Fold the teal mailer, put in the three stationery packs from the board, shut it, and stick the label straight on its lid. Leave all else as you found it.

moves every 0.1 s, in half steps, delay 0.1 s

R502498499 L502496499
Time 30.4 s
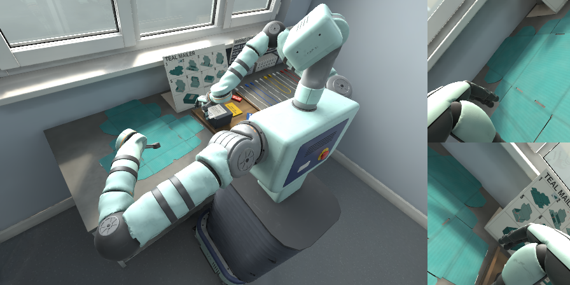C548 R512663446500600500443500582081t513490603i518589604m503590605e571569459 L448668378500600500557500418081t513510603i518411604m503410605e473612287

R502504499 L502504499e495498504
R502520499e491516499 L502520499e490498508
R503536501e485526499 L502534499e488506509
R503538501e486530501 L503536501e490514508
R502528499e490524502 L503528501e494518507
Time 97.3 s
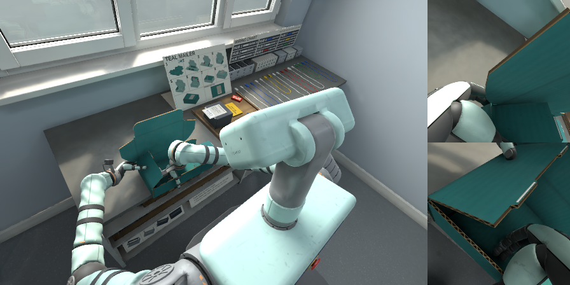C548 R490694367523589461447545572050t512502604i517563605m504565604e564661381 L456682378591516538540446426076t515505605i518417605m504417605e449662273

R502498501500500500500t500504500i501516500m500515501 L502498501500500500500t498492501i499505501m500504500
Rt500508501i501517500m500516502 Lt498488502i499507501m500506500
Ri501515500m500514501 Li500506501
Ri501514499m500513501
hold
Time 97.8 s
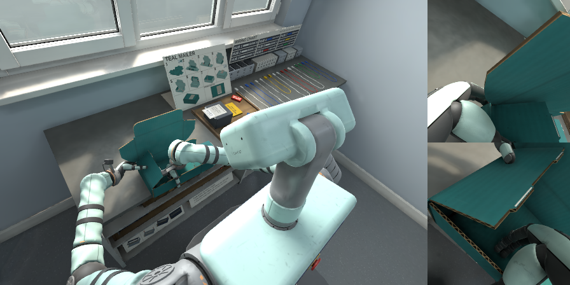C548 R490693367522589461447545572054t512504605i518570605m503571605e564661381 L456682378591516538540446426069t514502606i517423606m504417605e449661273

Ri501513498m500512500
R504512502 L504502505498500504500
R505520503498500499500t500501499 L508504506498498508500t499493500
R505522503496500498500 L511508506497496514500i500501500
Ri501513499 L513514505498494524500m500505500
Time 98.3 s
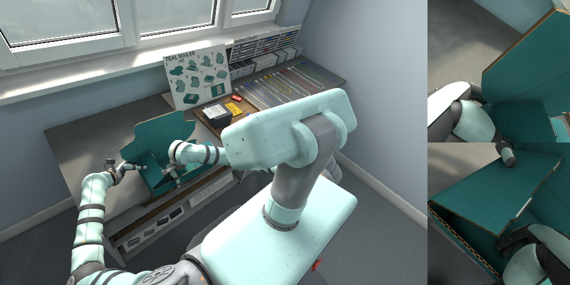C548 R490693367522590461447544572054t512505605i518571605m503572605e564661381 L456682378590519538542447427067t514501606i518424607m504417605e449661273

Ri501514499m500513501 L512516504498496524500t499496501i500499500
Rm500514501 L510516503499498520500t498499501i500498500m499502501
Ri501515499 L506514501498498512500t498501500i500497500
Lt497502499i500497499
Rt500500501i501516500m500515502 Lt497499500i500500499
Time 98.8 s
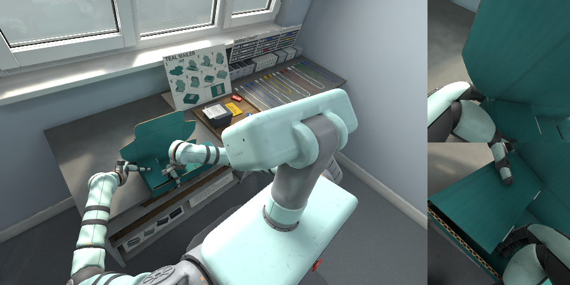C548 R490693367521590461446544572052t513506604i518571605m503571604e564661381 L458685378584535541554455428067t516500606i518422606m505418605e449661271

Ri501517499m500516502 L502504501500500500500t497495500i500503500m499504500
R506520501 Lt497496500i500502500
Rm500516501 Lt497500500i500499500m499503500
Ri501518498
Rt501502500m500517501 Lt497502499i500498500
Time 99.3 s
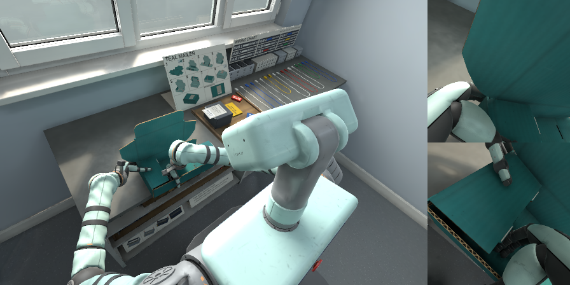C548 R490693367521590462446543572053t513505605i518570606m503571605e564661381 L458685378584534542554456428066t516499606i518422606m505418605e449662270

Ri501519497 Lt497502499m499502500
R506514501t501497500i501524495m500522499 Lt497503499i500498500
R509494500t500490500i501531492m500529497
R510474498499502502500t500487499i500532491m500531496 Lt497503500
R508468498510504519500t499492500m500526495
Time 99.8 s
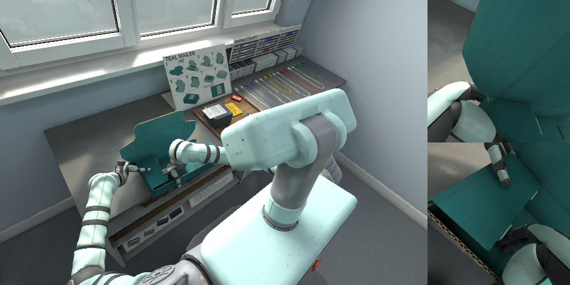C548 R490691367522590461447544572076t513500605i519592602m504585606e564661382 L458686378584534541554455428071t516502605i518419606m505418605e449662270

R510468494521506536500i499493503m500508498 Lm499501500
R512468490527506544500i500483507m500488502 Lt496496500i500501500m499502500
R510470490527506544500t500501500i500483507m500483504 Lt497492501i500504500m499503500
R509474491527506544500i500490503m500484503 Lt497491501
R503472490526504541500 Lt497494501
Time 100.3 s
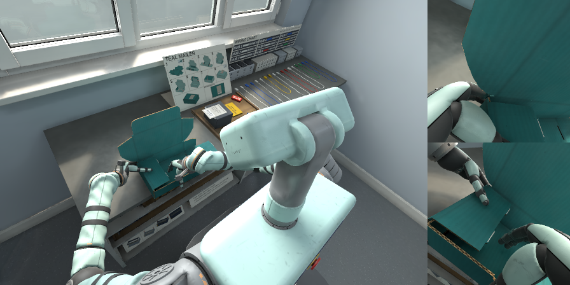C548 R491684366490597479442512580081t512494605i518588604m504592604e575665381 L458686378584535541554455428072t516504605i518421606m504418605e449662270

R487464482519502533500m500496500 Lt497496500i499500500
R469466470512502520500 Lt497497500i500499500
R455488462506502510500 Lt497498500i500498500m500502500
R455510465e456500481 Lt497498500i500498500
R476522478 Lt497499500
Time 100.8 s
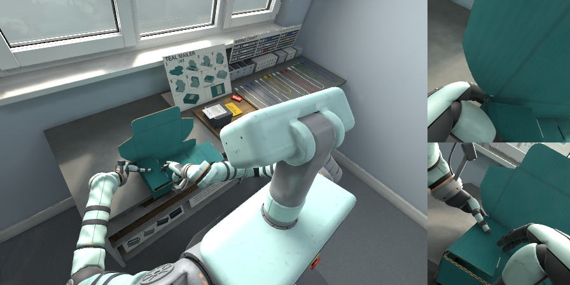C548 R483678359465594494444485582076t513495605i518583605m504584605e574668377 L458686378584535541554455429071t516504605i518421606m503419605e449662270

R495524493
R503524499
R503522499 Lm500501500
R502512501 Lt499500500i500497500m500499501
Lm500498501
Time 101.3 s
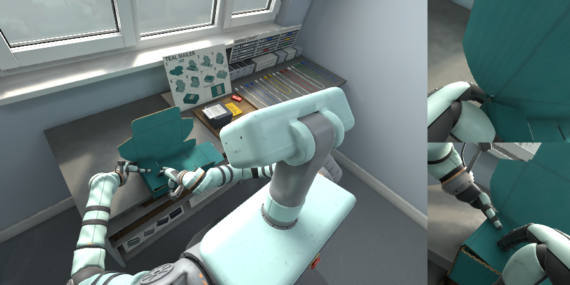C548 R481684358465594494444484582076t513495605i518583605m504584605e572668376 L458686378584535541554455429071t513503605i518420606m504419605e449662270

Rm499499500
Lm500499500
L498494499t500505499i500496499m500496499
Rm499499501 L488484496t500507499i500494499m500493500
L475476484m500494500
Rm499499501 L458476459i500497499
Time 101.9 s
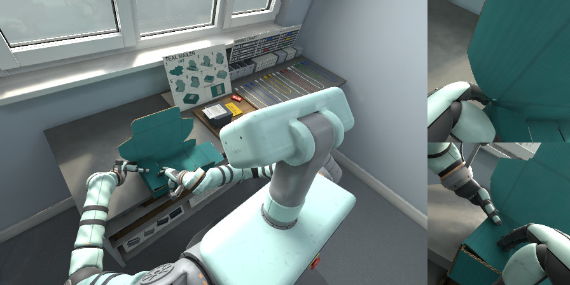C548 R481684358465594494444484582076t513495605i518583605m504584605e572668376 L456684377584535541554455429081t512509604i518413605m504412606e448661270

L454480441503502504500
L480486439510510510500
L505492448518520517500
L505494469523528524500
L498496487526532528500
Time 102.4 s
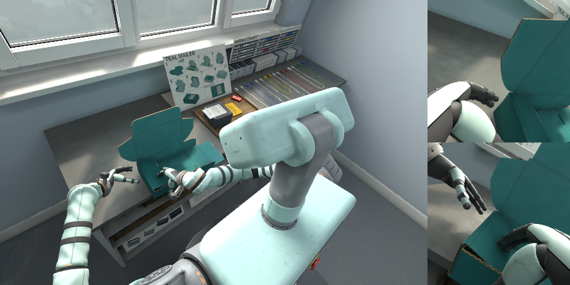C548 R481684358465594494444484582076t513495605i518583605m503584606e572668376 L450681364584538538551465422081t512511603i518411604m504410606e445659258

L496500495528532529500
L496498495530532529500
Rm500499500 L497498494530532529500
L497498494530532529500
L496498495530532529500
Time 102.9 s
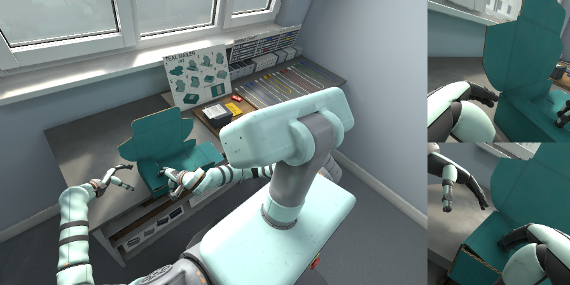C548 R481684358465594494444484582076t513495605i518583605m503584606e572668376 L448681361580554524526504404081t512511603i518411604m504410606e448662261

L495498493528532529500
Rm500499500 L497498494528532529500
L497496494530532529500
L498496492530532529500
L498498492530532529500
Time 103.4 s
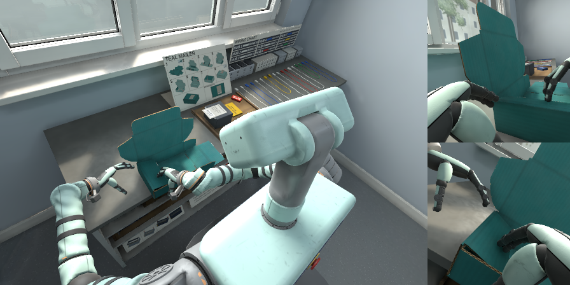C548 R481684358465594494444484582076t513495605i518583605m503584605e572668376 L446682359569570518491533406081t512511603i518411604m504410606e448662267

Rm500499500 L496498491527532530500
L500498496528530529500
L513498509533528527500
L527498526536526526500
L538496539539522525500
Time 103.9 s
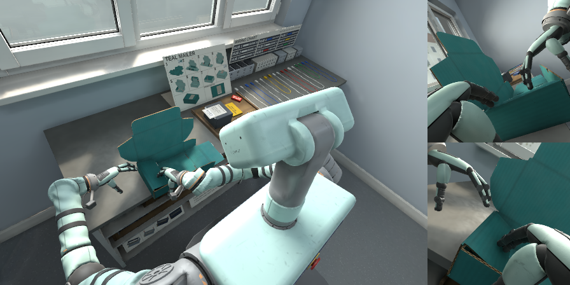C548 R481684358465594494444484582076t513495605i518583605m503584605e572668376 L446683360554581523455551427081t512511603i518411604m504410606e449661272

L547496548541520522500
Rm500498500 L547496548538520518500
L540500540531516514500
L526510523518508509500
L517518511
